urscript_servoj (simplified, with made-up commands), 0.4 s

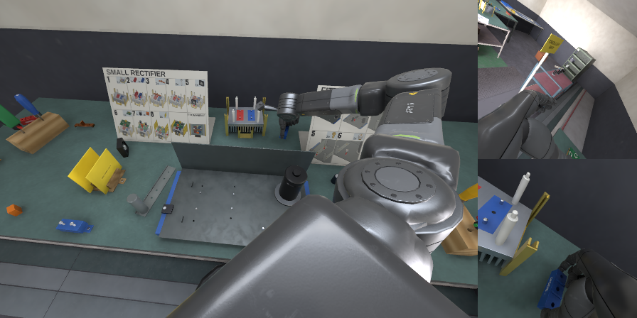R joints 72 80 -102 93 -138 61 -87, 387 -577 55, -7 -5 -100, 53 -85 0, 43, tips 15 7 124, 15 86 125, 6 44 69, -10 40 61, -21 39 56. L joints 5 132 19 123 -115 78 -5, 429 415 581, 95 6 -30, 10 -99 10, 96, tips 15 12 123, 21 -106 124, 4 -106 125, -13 -107 122, -28 -104 102. Torso joints 390. Base. Head -39 53. Camera 39 -40 628, 48 -38 -79, -63 -78 0
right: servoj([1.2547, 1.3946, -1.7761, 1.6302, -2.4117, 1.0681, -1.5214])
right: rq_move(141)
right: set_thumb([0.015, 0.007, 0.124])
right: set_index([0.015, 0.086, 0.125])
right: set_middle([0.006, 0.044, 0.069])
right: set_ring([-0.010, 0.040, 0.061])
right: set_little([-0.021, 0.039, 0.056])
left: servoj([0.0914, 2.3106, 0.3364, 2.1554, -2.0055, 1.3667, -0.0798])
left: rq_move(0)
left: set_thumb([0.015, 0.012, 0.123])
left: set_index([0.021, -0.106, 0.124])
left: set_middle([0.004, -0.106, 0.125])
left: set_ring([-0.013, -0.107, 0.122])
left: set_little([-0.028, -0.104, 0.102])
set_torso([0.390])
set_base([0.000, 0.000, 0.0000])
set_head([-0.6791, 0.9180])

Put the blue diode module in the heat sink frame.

right: servoj([1.3652, 1.4385, -1.6620, 1.6950, -2.3185, 1.2142, -1.7048])
right: rq_move(180)
right: set_thumb([0.016, 0.028, 0.122])
right: set_index([0.016, 0.065, 0.123])
right: set_middle([0.006, 0.044, 0.064])
right: set_ring([-0.010, 0.041, 0.057])
right: set_little([-0.021, 0.040, 0.053])
left: servoj([0.0888, 2.3117, 0.3372, 2.1543, -2.0057, 1.3661, -0.0791])
set_base([0.000, 0.000, 0.0002])
